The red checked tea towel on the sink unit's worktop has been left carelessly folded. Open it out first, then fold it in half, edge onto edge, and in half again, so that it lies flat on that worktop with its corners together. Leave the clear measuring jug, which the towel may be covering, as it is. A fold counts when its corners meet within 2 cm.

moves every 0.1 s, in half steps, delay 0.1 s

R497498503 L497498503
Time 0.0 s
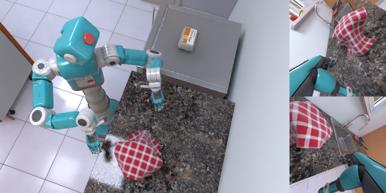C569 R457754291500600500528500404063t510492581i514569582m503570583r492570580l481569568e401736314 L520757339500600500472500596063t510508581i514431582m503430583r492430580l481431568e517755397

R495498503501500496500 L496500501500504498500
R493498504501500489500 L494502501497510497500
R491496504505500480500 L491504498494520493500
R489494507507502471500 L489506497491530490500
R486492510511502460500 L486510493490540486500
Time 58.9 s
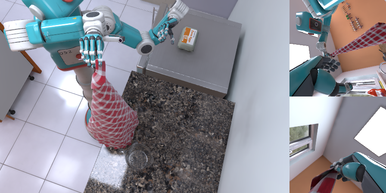C569 R478616312509514401505401486000t510537580i516533583m503527582r492528581l482530572e419636345 L527681373512518402583551520041t510494582i514444582m502444583r492443580l482442572e505715394

hold
hold
hold
hold
hold
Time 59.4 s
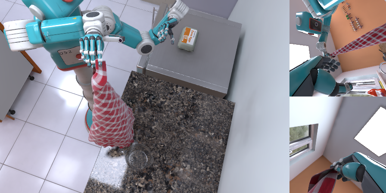C569 R478616312509514401505401486000t510537580i516533583m503527582r492528581l482530572e419636345 L527681373512518402583551520041t510494582i514444582m502444583r492443580l482442572e505715394

hold
hold
hold
hold
hold
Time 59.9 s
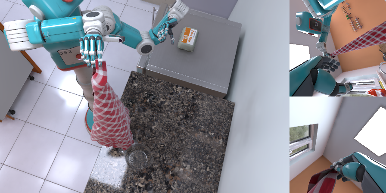C569 R478616312509514401505401486000t510537580i516533583m503527582r492528581l482530572e419636345 L527681373512518402583551520041t510494582i514444582m502444583r492443580l482442572e505715394

hold
hold
hold
hold
hold
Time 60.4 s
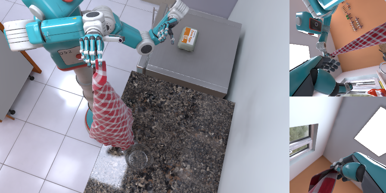C569 R478616312509514401505401486000t510537580i516533583m503527582r492528581l482530572e419636345 L527681373512518402583551520041t510494582i514444582m502444583r492443580l482442572e505715394

hold
hold
hold
hold
hold
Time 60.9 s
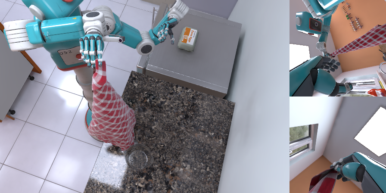C569 R478616312509514401505401486000t510537580i516533583m503527582r492528581l482530572e419636345 L527681373512518402583551520041t510494582i514444582m502444583r492443580l482442572e505715394

hold
hold
hold
hold
hold
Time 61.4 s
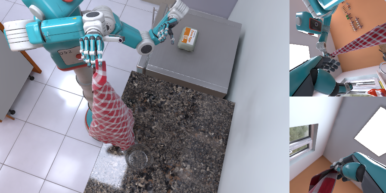C569 R478616312509514401505401486000t510537580i516533583m503527582r492528581l482530572e419636345 L527681373512518402583551520041t510494582i514444582m502444583r492443580l482442572e505715394

hold
hold
hold
hold
hold
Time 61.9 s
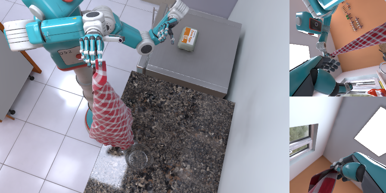C569 R478616312509514401505401486000t510537580i516533583m503527582r492528581l482530572e419636345 L527681373512518402583551520041t510494582i514444582m502444583r492443580l482442572e505715394

hold
hold
hold
hold
hold
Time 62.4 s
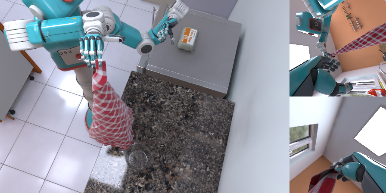C569 R478616312509514401505401486000t510537580i516533583m503527582r492528581l482530572e419636345 L527681373512518402583551520041t510494582i514444582m502444583r492443580l482442572e505715394

hold
hold
hold
hold
R498500504500494500500
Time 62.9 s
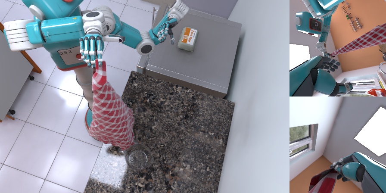C569 R478616312509514401505401486000t510537580i516533583m503527582r492528581l482530572e419636345 L527681373512518402583551520041t510494582i514444582m502444583r492443580l482442572e505715394

R501500509502484499500
R506500513504472500500
R511498514504462500500
R516498518503450498500
R520498521503440498500
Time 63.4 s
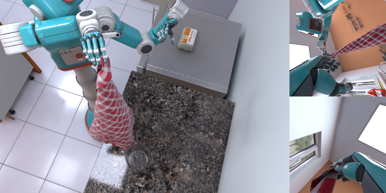C569 R482616315536517408509401486000t509537580i516533583m503527582r492528581l482530572e414636341 L527681373512518402583551520041t510494582i514444582m502444583r492443580l482442572e505715394

R520498521503436498500e469510470
R519498519503436498500i494477485e471514469
R516500518503436498500m502490493e476522465
R515498517503434498500e481530465
R514498515502434499500
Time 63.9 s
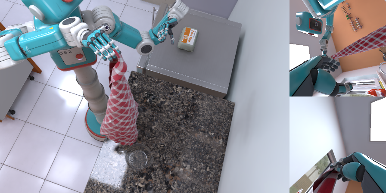C569 R489616320580518443515402489000t509537580i516533583m503527582r492528581l482530572e406641332 L527681373512518402583551520041t510494582i514444582m502444583r492443580l482442572e505715394

R513498513502436499500
R512500511502436499500
R512500511503434498500
R510500513505434497500
R510500515508436495500
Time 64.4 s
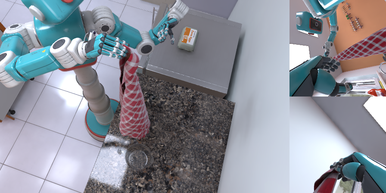C569 R494616324598518497518402496000t509537580i516533583m503527582r492528581l482530572e409652325 L527681373512518402583551520041t510494582i514444582m502444583r492443580l482442572e505715394

R508500516513438494500
R508500516516440495500
R503500517516446492500e549508521
R501502516516454492500e544498525
R497500511513466494500
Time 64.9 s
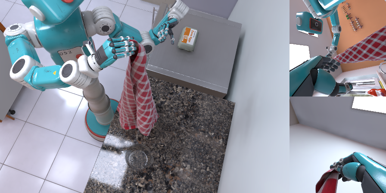C569 R497616328588509546515402490000t509537580i516533583m503527582r492528581l482530572e420656328 L527681373512518402583551520041t510494582i514444582m502444583r492443580l482442572e505715394

R496498509507478496500
R494500509503490498500
R493500507
hold
hold
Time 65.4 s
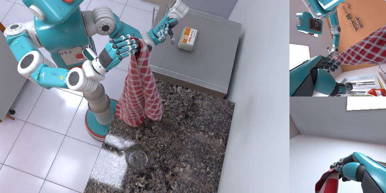C569 R497616329583506555515402488000t509537580i516533583m503527582r492528581l482530572e423656330 L527681373512518402583551520041t510494582i514444582m502444583r492443580l482442572e505715394

hold
hold
hold
R493502507
R491502508
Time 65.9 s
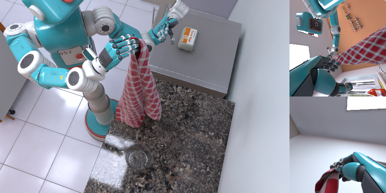C569 R497616329583506555515402488000t509537580i516533583m503527582r492528581l482530572e423656330 L527681373512518402583551520041t510494582i514444582m502444583r492443580l482442572e505715394

hold
hold
hold
R494500506
hold
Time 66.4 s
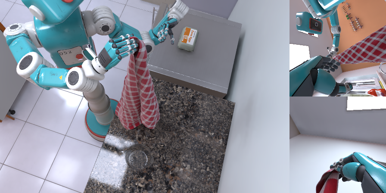C569 R497616329583506555515402488000t509537580i516533583m503527582r492528581l482530572e423656330 L527681373512518402583551520041t510494582i514444582m502444583r492443580l482442572e505715394

hold
hold
hold
hold
hold
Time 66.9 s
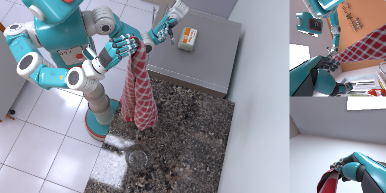C569 R497616329583506555515402488000t509537580i516533583m503527582r492528581l482530572e423656330 L527681373512518402583551520041t510494582i514444582m502444583r492443580l482442572e505715394

hold
hold
hold
hold
hold
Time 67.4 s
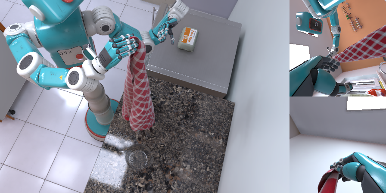C569 R497616329583506555515402488000t509538580i516533583m503527582r492528581l482530572e423656330 L527681373512518402583551520041t510494582i514444582m502444583r492443580l482442572e505715394

hold
hold
hold
hold
hold
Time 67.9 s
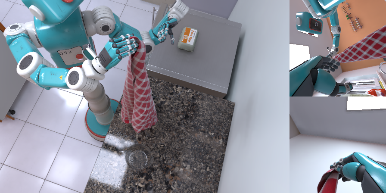C569 R497616329583506555515402488000t509538580i516533583m503527582r492528581l482530572e423656330 L527681373512518402583551520041t510494582i514444582m502444583r492443580l482442572e505715394

hold
hold
hold
hold
hold
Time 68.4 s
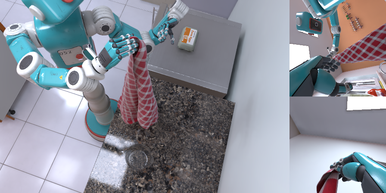C569 R497616329583506555515402488000t509538580i516533583m503527582r492528581l482530572e423656330 L527681373512518402583551520041t510494582i514444582m502444583r492443580l482442572e505715394

hold
hold
hold
Ri494477485
hold
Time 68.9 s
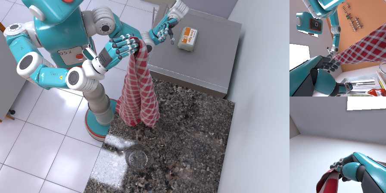C569 R497616329583506555515402488000t509537580i516533583m503527582r492528581l482530572e423656330 L527681373512518402583551520041t510494582i514444582m502444583r492443580l482442572e505715394

hold
hold
hold
hold
hold
